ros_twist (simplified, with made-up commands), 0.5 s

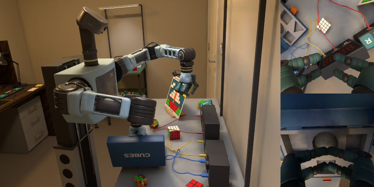R 225 48 60, 0 0 -100, -98 -20 0, 0, tips 19 -7 109, 19 7 109, -19 7 109, -19 -6 109. L 443 266 269, 0 0 -100, 49 87 0, 23, tips 19 19 109, 19 -20 109, -19 -19 109, -19 20 109. Base. Camera 577 -913 701, -30 90 -32, 95 29 -8

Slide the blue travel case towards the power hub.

right_twist: {linear: {x: 0.011, y: -0.015, z: -0.073}, angular: {x: 0.00, y: 0.00, z: 0.03}}
right_gripper: {position: 0.000}
right_thumb: {thumb_x: 0.000, thumb_y: 0.000, thumb_z: 0.000}
right_index: {index_x: 0.000, index_y: 0.000, index_z: 0.000}
right_middle: {middle_x: 0.000, middle_y: 0.000, middle_z: 0.000}
right_ring: {ring_x: 0.000, ring_y: 0.000, ring_z: 0.000}
left_twist: {linear: {x: 0.000, y: 0.000, z: 0.000}, angular: {x: 0.00, y: 0.00, z: 0.00}}
left_gripper: {position: 0.023}
left_thumb: {thumb_x: 0.000, thumb_y: 0.000, thumb_z: 0.000}
left_index: {index_x: 0.000, index_y: 0.000, index_z: 0.000}
left_middle: {middle_x: 0.000, middle_y: 0.000, middle_z: 0.000}
left_ring: {ring_x: 0.000, ring_y: 0.000, ring_z: 0.000}
cmd_vel: {linear: {x: 0.000, y: 0.000}, angular: {z: 0.000}}
